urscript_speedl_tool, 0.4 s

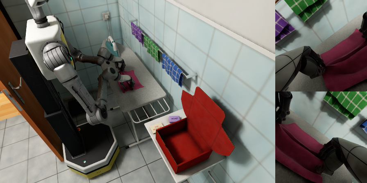R -131 954 1039, 9 100 4, 92 -10 38, 30, tips 15 27 134, 25 74 136, 7 74 136, -11 74 131. L -199 935 1237, 5 100 2, -92 5 -39, 0, tips 18 -48 132, 25 -61 135, 6 -60 134, -11 -57 131. Base. Camera 999, -4 70 71, 100 6 0

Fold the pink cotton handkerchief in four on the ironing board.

speedl(in_tool([0.000, 0.000, 0.011, 0.00, 0.00, 0.00]), a=5) # right
rq_move(180) # right
set_thumb([0.000, 0.000, 0.000]) # right
set_index([0.000, 0.000, 0.000]) # right
set_middle([0.000, 0.000, 0.000]) # right
set_ring([0.000, 0.000, 0.000]) # right
speedl(in_tool([0.000, 0.000, 0.000, 0.00, 0.00, 0.00]), a=5) # left
rq_move(255) # left
set_thumb([0.000, 0.000, 0.000]) # left
set_index([0.000, 0.000, 0.000]) # left
set_middle([0.000, 0.000, 0.000]) # left
set_ring([0.000, 0.000, 0.000]) # left
set_base([0.000, 0.000, 0.000])
